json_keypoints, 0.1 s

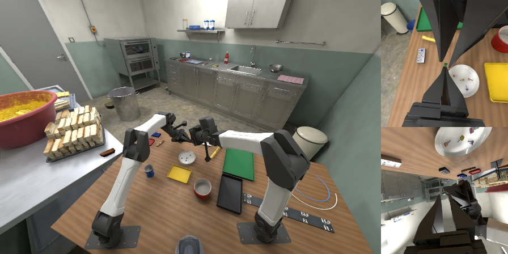R 472 -33 970, 68 51 -53, -60 80 -1, 19. L 486 -16 955, -19 -74 -65, -87 43 -24, 2. Camera -74 -2 1508, 79 -2 -62, -2 -100 0
{"right": {"points": [390.1, -93.9, 1032.6, 483.7, -48.4, 969.8, 460.4, -17.5, 969.3]}, "left": {"points": [508.3, 72.8, 1032.7, 476.7, -11.1, 952.2, 495.4, -20.4, 957.5]}}

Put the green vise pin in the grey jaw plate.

{"right": {"points": [390.0, -94.0, 1032.3, 483.7, -48.4, 969.8, 460.4, -17.5, 969.3]}, "left": {"points": [508.1, 72.8, 1032.6, 477.2, -11.4, 952.3, 494.6, -20.1, 957.2]}}
